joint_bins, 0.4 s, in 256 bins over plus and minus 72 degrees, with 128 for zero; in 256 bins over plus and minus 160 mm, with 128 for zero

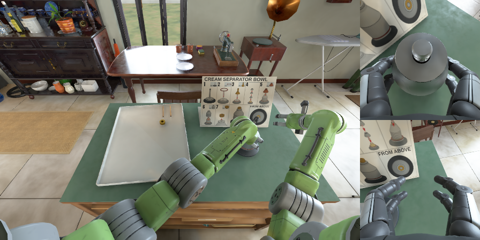R joints 39 4 66 45 45 -88 90, 625 -535 151, 69 -15 -71, -21 -98 0, 59, tips 19 -37 146, 18 37 147, -18 37 147, -18 -37 146. L joints -48 41 33 18 17 -64 108, 582 -358 75, 42 -46 -78, -74 -67 0, 96, tips 18 57 147, 18 -55 147, -18 -55 147, -18 55 147. Torso joints 723. Base. Camera 114 -4 691, 70 0 -72, 0 -100 0

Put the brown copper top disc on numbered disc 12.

128 128 128 128 128 128 128 121 128 128 128 128 128 128 128 128 128 128 128 128 128 128 128 128 128 128 128 236 128 135 128 128 119 128 128 119 128 128 136 128 128 128 128 128
